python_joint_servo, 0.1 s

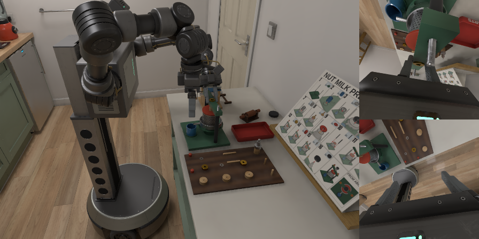R joints -17 142 34 109 -76 48 139, 423 -387 344, 0 0 -100, 0 -100 0, 110. L joints 99 12 -86 98 -53 2 101, 527 -109 199, 13 -66 -74, 98 19 0, 31. Torso joints 643. Base. Camera 403 -1100 768, -2 83 -56, 100 2 -2
right.servo_j([-0.293, 2.484, 0.594, 1.894, -1.332, 0.842, 2.422])
right.gripper.move(0.110)
left.servo_j([1.720, 0.206, -1.496, 1.704, -0.925, 0.040, 1.765])
left.gripper.move(0.031)
torso.move(0.643)
base.move(0.000, 0.000, 0.000)

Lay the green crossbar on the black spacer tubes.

right.servo_j([-0.292, 2.484, 0.594, 1.895, -1.333, 0.842, 2.423])
left.servo_j([1.713, 0.209, -1.498, 1.710, -0.921, 0.031, 1.762])
left.gripper.move(0.000)
base.move(0.000, 0.000, 0.001)
